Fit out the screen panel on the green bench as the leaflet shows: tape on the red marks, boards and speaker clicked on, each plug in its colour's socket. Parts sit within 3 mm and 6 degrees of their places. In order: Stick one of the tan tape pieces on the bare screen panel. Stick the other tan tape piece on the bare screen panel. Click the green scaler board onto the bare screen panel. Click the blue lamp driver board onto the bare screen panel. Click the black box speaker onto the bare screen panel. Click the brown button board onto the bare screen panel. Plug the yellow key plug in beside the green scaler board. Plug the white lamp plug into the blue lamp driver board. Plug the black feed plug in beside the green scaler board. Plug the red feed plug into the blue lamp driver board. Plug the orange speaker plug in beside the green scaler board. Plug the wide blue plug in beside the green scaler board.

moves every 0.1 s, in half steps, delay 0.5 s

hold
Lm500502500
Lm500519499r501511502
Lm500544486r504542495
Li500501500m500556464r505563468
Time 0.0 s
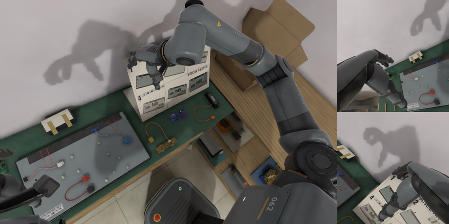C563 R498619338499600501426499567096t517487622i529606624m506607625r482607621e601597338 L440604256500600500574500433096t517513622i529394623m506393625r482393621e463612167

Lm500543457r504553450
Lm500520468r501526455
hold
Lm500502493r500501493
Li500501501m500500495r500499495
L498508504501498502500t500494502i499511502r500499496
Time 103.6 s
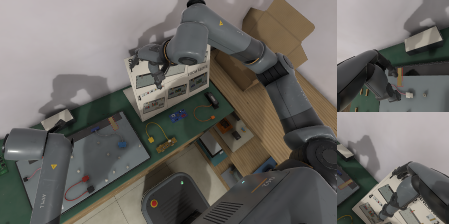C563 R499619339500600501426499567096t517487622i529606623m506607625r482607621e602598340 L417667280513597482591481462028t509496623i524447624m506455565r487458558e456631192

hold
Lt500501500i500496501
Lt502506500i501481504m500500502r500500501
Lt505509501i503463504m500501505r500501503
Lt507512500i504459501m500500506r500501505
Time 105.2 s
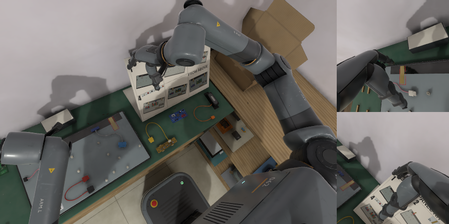C563 R498619338500600501426499567096t517487622i529606624m506607625r482607621e601597340 L414667278513598482591481463067t517511622i528400625m506457575r487460566e457631190

L409514473512518508500t500490490i499511485
L409514470512518508500t500490494i499510488
L410512471512516508500t500492499i499510494
L414510473512516508500i499509498
L425510477512514508500t500497500i500505500
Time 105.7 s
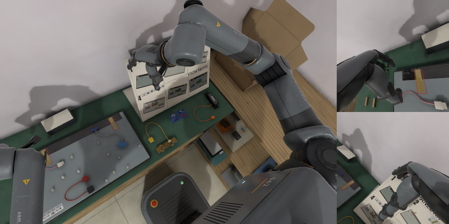C563 R498618338500600501426499567096t517487622i529606624m506607625r482607621e601597340 L396670272506599488586489451036t517488613i527415621m506457575r487460566e457628186

L440508482510512505500t500502499i500501499
L458506488507508505500t500499499i500502499m500500498r500500498
L472504492504504505500i500501500m500499500r500500501
Lt500501500i500502500r500501500
L497500500t500500501i500500501m500500501r500500501
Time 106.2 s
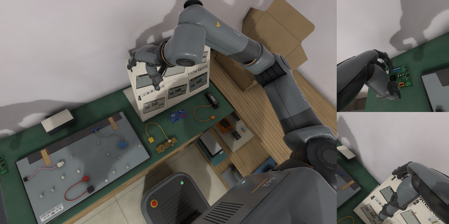C563 R498619338500600501426499567096t517487622i529606623m506607625r482607621e601597340 L372673265499600499578500437017t517477608i526430609m506457575r487460566e456627187

hold
Lt500499500
hold
hold
hold
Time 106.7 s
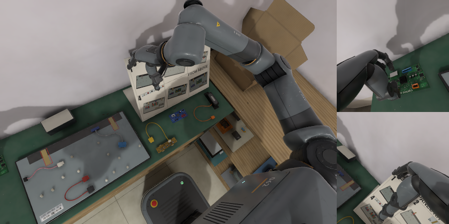C563 R498619338500600501426499567096t517487622i529606623m506607625r482607621e601597340 L366674263497600502575504434017t517477608i526431609m506456575r487460567e455627189

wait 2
L501516502500502500500
L500532503
L500542503
L498540501500502500500
L500534500
L501524502
L500514500
hold
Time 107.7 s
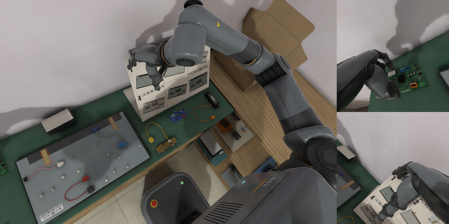C563 R498618338500600501426499567096t517487622i529606623m506607625r482607621e601597340 L366679264497600502575504434017t518476607i526431609m506456575r487460567e456629191

hold
hold
Lt500495500i500505500
hold
Li500505499
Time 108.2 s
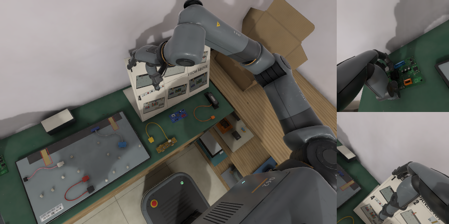C563 R498618338500600501426499567096t517487622i529606623m506607625r482607621e601597340 L365686264497600502574504433016t518476607i526431609m506456575r487460567e456631193

Li500506499
hold
Lt500499500i500505500
Lt500500499i500501499
Lt501496498i500504498m500500497r500500498
Lt501491496i500507495r500500497
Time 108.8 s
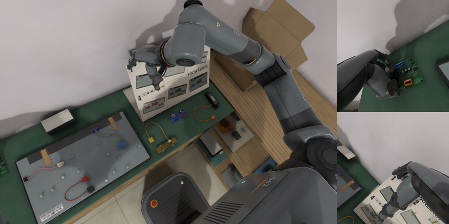C563 R498619338500600501426499567096t517487622i529606624m506607625r482607621e601597340 L365686264497600502574504433009t518471607i525437609m506456575r487460567e456631193

Li499508496m500500497
L500490500t501490497i499510496m500500497r500500497
L500474500500498500500m500500497r500500497
L508456501i499510495m500500497
L523444502t501489496i499511494m500500497r500500497
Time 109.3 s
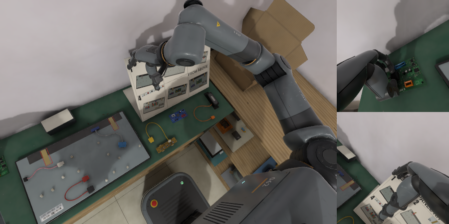C563 R498619338500600501426499567096t517487622i529606623m506607625r482607621e601597340 L365686264497600502574504433007t518471607i525439608m506456573r487460565e456631193

L549454508t502489496m500500497e504484455
L581478515
L602496518500500497500m500500497r500499498
L609500520
L606500520
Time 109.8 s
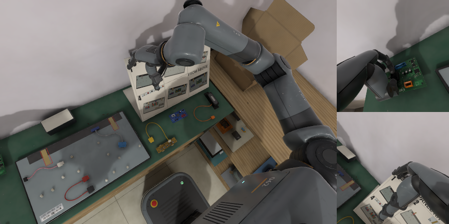C563 R498619338500600501426499567096t517487622i529606623m506607625r482607621e601597340 L367677264497600502575504434006t517471607i525440609m506456568r487460561e456629189

L608502521m500499498r500499498
L608502521
L609502520
L608500521
L608500521
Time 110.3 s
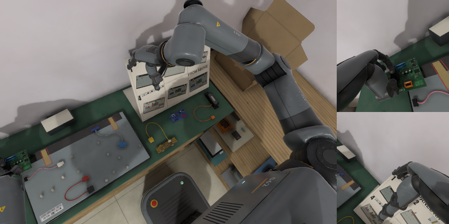C563 R498619338500600501426499567096t517487622i529606624m506607625r482607621e601597340 L393675269497600502575504434006t517471608i525440609m506456565r487459558e462630175

L608500521502500499500e516518497
L608502521e513520502
L598500519e511522509
L585500517e509522513
L564500514e506516513
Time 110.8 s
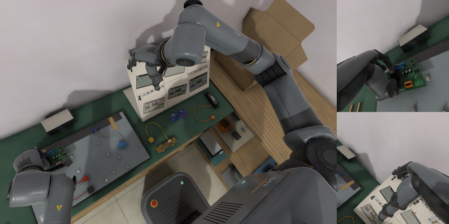C563 R498619338500600501426499567096t517487622i529606624m506607625r482607621e601597340 L423675275497600502575504434007t517471608i525440609m506455563r487458556e468636171

L545500509
L525500505
hold
hold
hold
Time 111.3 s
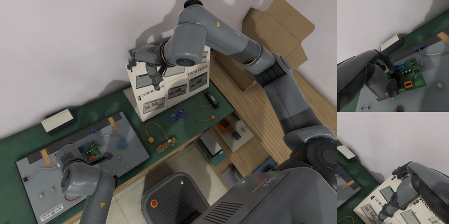C563 R498618338500600501426499567096t517487622i529606623m506607625r482607621e601597340 L447676281497600502575504434007t517471608i525440609m506455563r487458556e471641172

hold
L500510503500498500500
L500518506
L500518506499498498500
L500514503
L500514500
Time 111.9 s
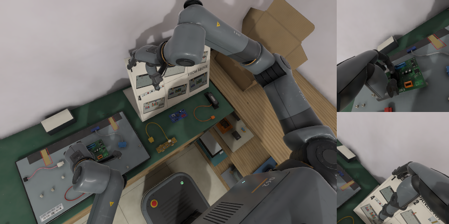C563 R498619338500600501426499567096t517487622i529606623m506607625r482607621e601597340 L450676281497600502575504434007t517471608i525440609m506455563r487458556e471642173

L502512499
hold
hold
hold
L500502500t501495498i499506497
